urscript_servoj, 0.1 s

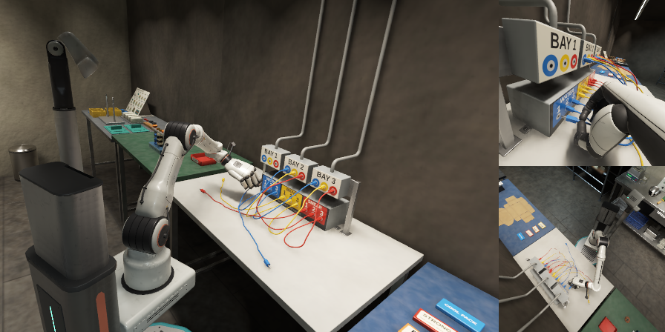R joints -19 36 82 -87 94 122, 748 -9 62, 42 -31 -85, -22 -95 24, 0, tips 25 57 155, 26 78 157, 9 61 100, -14 58 89, -31 56 81. Torso joints 372. Base. Camera -457 -654 686, 81 47 -35, 52 -85 9
servoj([-0.3250, 0.6324, 1.4325, -1.5217, 1.6392, 2.1275])
rq_move(255)
set_thumb([0.025, 0.057, 0.155])
set_index([0.026, 0.078, 0.157])
set_middle([0.009, 0.061, 0.100])
set_ring([-0.014, 0.058, 0.089])
set_little([-0.031, 0.056, 0.081])
set_torso([0.372])
set_base([0.000, 0.000, 0.0000])

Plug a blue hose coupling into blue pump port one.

servoj([-0.3244, 0.7222, 1.3317, -1.5440, 1.7563, 2.1289])
set_thumb([0.025, 0.062, 0.152])
set_index([0.027, 0.073, 0.155])
set_middle([0.009, 0.062, 0.100])
set_little([-0.030, 0.056, 0.081])
